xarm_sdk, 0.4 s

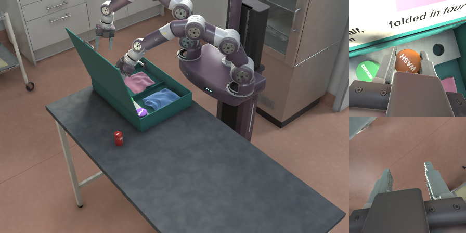R 386 -522 127, 20 -9 -98, 89 -40 22, 60. L 501 -218 125, 54 -25 -80, -42 -91 0, 41. Base. Camera 1283 1208 1317, -47 -58 -66, -78 63 0
right.set_servo_cartesian([385.8, -521.7, 126.6, 167.4, 0.0, 65.5])
right.set_gripper_position(547)
left.set_servo_cartesian([501.1, -217.8, 125.1, -179.9, -36.6, -25.2])
left.set_gripper_position(372)
base.move(0.0, 0.0, 0.0)

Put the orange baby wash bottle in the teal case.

right.set_servo_cartesian([385.8, -521.7, 126.5, 167.4, 0.0, 65.5])
left.set_servo_cartesian([504.8, -226.2, 90.6, -180.2, -37.0, -25.2])
left.set_gripper_position(286)
base.move(0.2, 0.2, 0.0)
